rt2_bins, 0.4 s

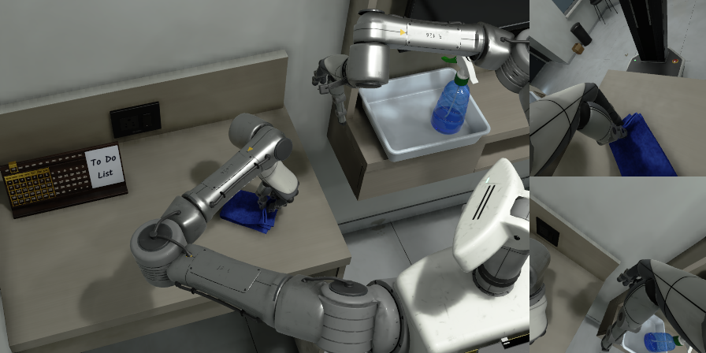R 620 59 305, 0 0 -100, 100 0 0, 104, tips 9 -10 133, 25 112 135, 7 113 135, -11 113 131. L 552 203 49, 14 19 -97, 58 78 23, 0, tips 16 -38 135, 19 -52 135, 7 -48 68, -11 -46 61. Camera -442 616 1613, 55 -22 -80, -31 -95 5

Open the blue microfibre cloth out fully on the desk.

0 128 128 128 128 128 128 0 128 128 128 128 128 128 128 128 128 128 128 128 132 132 140 129 127 128 255 128 128 128 128 128 128 128 128 128 128 127 127
